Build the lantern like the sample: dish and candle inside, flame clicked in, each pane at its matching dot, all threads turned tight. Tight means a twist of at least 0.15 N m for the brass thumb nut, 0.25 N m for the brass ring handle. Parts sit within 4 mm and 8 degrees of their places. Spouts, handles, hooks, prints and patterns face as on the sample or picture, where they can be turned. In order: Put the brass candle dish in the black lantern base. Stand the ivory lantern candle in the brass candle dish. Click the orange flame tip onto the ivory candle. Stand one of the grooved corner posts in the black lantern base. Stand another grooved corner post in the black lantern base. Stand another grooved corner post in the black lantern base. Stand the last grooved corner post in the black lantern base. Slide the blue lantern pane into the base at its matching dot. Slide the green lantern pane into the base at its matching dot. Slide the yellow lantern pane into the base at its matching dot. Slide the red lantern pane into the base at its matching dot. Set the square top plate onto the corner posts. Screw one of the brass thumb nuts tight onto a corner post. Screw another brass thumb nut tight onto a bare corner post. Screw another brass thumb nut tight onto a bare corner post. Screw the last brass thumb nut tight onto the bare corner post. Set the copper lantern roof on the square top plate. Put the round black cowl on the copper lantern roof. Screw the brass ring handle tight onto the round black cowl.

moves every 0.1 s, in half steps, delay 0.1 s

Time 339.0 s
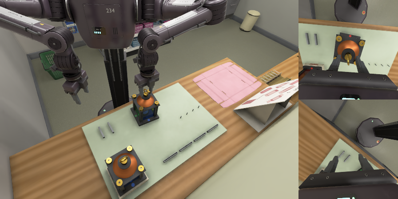C551 R429645365500600500523500597065e361551380 L505649379500600500579500561047e566556412

L499498501499498499500
L499498501499500499466
hold
hold
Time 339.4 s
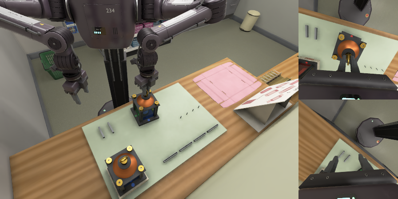C551 R429645365500600500523500597065e361551380 L505649379501600499574500567006e565555411

hold
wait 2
L499500501500544500500
L499500501500588500500
L499500501500600500500e496490499
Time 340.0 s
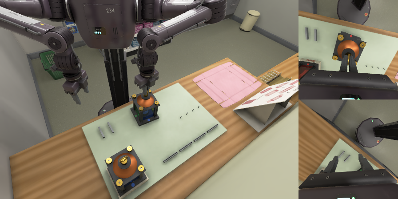C551 R429645365500600500523500597065e361551380 L505649379501600499583500556005e565555411

L499500501500600500500
L499500504500602500500
L499500504500602500500e497492500
L500500503500602500500
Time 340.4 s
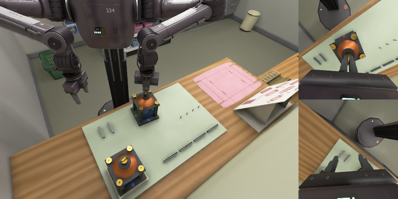C551 R429645365500600500523500597065e361551380 L504649379500600499598500482005e565553412

L500500503500602500500e493488499
L500498503500602500500
L500498503500602500500
L500498503500602500500e491488497
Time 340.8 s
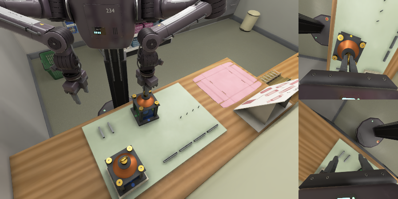C551 R429645365500600500523500597065e361551380 L504649379500600499557500418005e564551412

L500498503500602500500
L500498503500602500500
L500498503500602500500
L500498503500602500500e491486497
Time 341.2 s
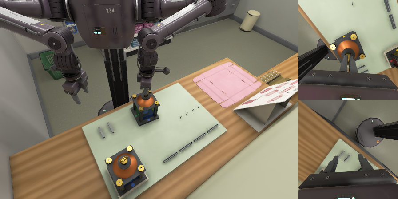C551 R429645364500600500523500597065e361551380 L504649379499600500482500402005e563549412

L500498503500594500500
L500498503500558500500
hold
L500498503500502500500
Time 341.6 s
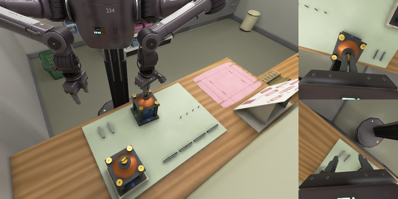C551 R429645365500600500523500597065e361551380 L504649379500600500427500432005e562547412

hold
L500498503500500500540
L500498503500500500540
L500498503500500500540
L500498503500500500540
L500498503500500500540
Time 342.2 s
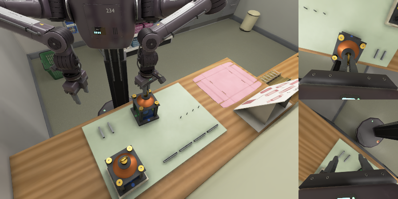C551 R429645365500600500523500597065e361551380 L504649379500600500426500433013e562547412

L499498501500500500527
hold
L499500501
L499500501500494500500
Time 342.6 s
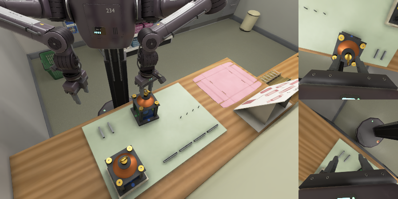C551 R429645365500600500523500597065e361551380 L504649379500600500426500433048e562546412

L500500503500456500500
L500498503500418500500e501506499
L499498501500402500500
L499498501500398500500
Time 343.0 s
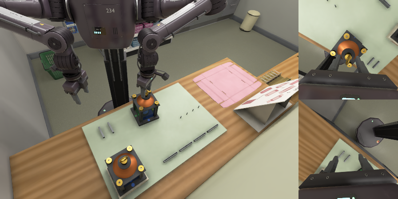C551 R429645365500600500523500597065e361551380 L504649379499600500460500408048e563547412

L500500503500398500500
L499498501499398499500e501508496
L500498503499400499500
L499498501500400500500
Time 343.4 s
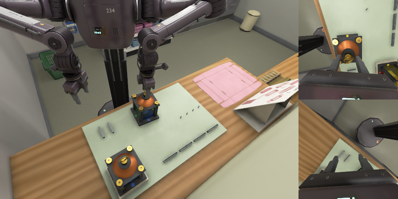C551 R429645365500600500523500597065e361551380 L504649379500600500537500407048e564550412

L499500501500398500500e501508496
L500500503500398500500
L500498503500398500500
L500498503500398500500e499506496
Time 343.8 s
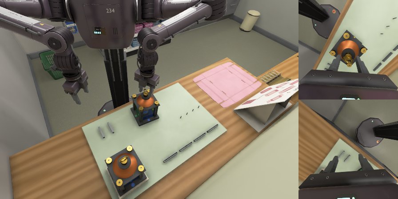C551 R429645365500600500523500597065e361551380 L504649379500600500592500460048e565552412

L499500501500398500500
L499498501500398500500
L500498503500398500500
L500500503500406500460e499506496
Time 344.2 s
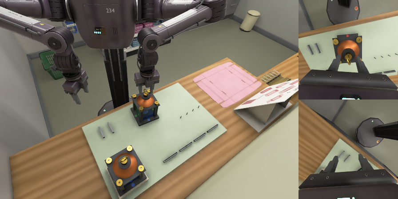C551 R429645365500600500523500597065e361551380 L505649379500600500593500537048e565555412

L500500503501442499460
L499498501500480500460
L497498503500498500460
L499498504500502500470
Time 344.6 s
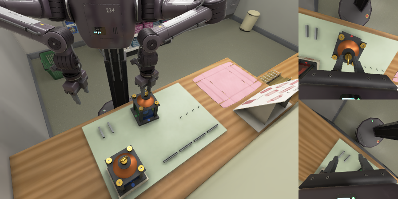C551 R429645364500600500523500597065e361551380 L505649379500600500574500568023e566555412

hold
hold
hold
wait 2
L499498501500548500500
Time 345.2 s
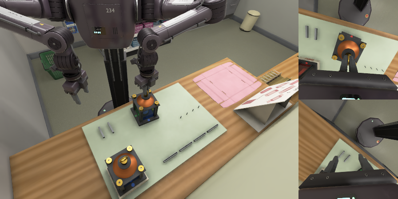C551 R429645365500600500523500597065e361551380 L504649379500600500574500567005e566555412

L499498501500598500500
L499498501500614500500e496488499
L499498501500610500500
L499498501499588501500
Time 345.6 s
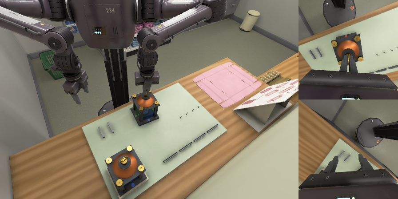C551 R429645365500600500523500597065e361551380 L504649379500600500600500504005e565554411

L499498501499566501500
L499498501499554501500e494490500
L499498501499552501500
L499498501499552501500
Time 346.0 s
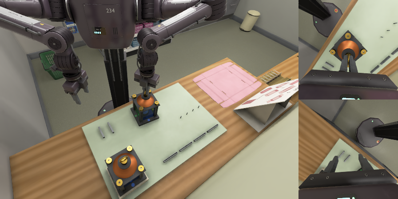C551 R429645365500600500523500597065e361551380 L505649379500600500589500455005e564552412

L499498501499550501500
L499498501499550501500
L499498501499552501500
L499498501499554501500
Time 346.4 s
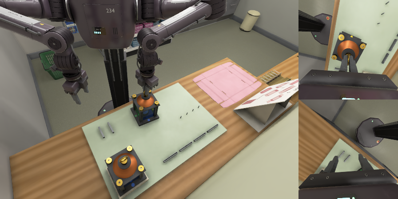C551 R429645365500600500523500597065e361551380 L505649379500600500565500424005e564552412

L499498501499550501500e499492501
L499498501499530501500
hold
hold
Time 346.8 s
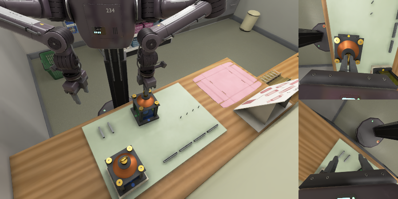C551 R429645365500600500523500597065e361551380 L505649379500600500542500409005e564550412

L499498501499504501519
hold
hold
hold
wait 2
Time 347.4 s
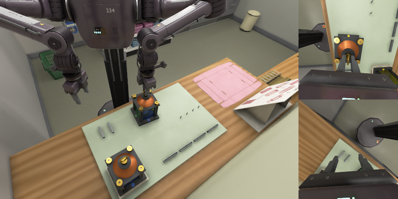C551 R429645365500600500523500597065e361551380 L504649379500600500541500409022e564550412

hold
hold
L499482504
L500462503
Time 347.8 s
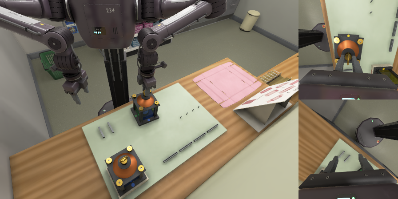C551 R429645365500600500523500597065e361551380 L504649379500600500541500409024e564550412

L513440499
L531430494501500499540
L562450488501500499540
L588482480500500500540e530512549
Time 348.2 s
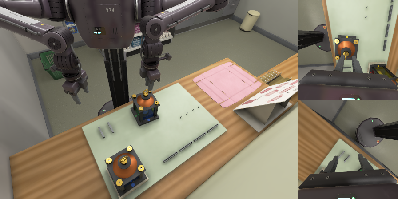C551 R428645365500600500523500597065e361551380 L509636377500600500541500409024e566547418

L595502478500500500540
L588508480501500499540
L565506485501500499528
L538502493
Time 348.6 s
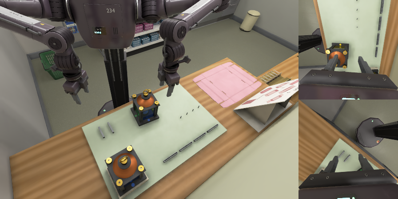C551 R429645365500600500523500597065e361551380 L529636373499600501541501409066e573551429

L516500498
hold
hold
hold
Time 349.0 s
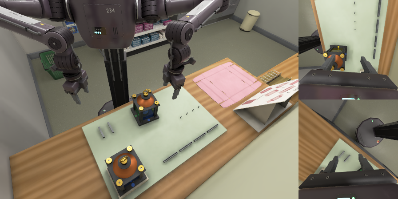C551 R429645365500600500523500597065e361551380 L533637372500600500541500409080e575553431

hold
hold
hold
hold
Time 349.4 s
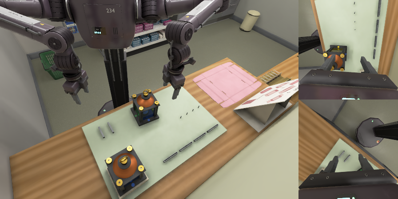C551 R429645364500600500523500597065e361551380 L533637372500600500541500409080e574553430

hold
hold
hold
hold
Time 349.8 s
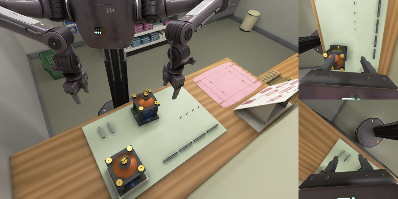C551 R429645365500600500523500597065e361551380 L533637372500600500541500409080e574553430

done
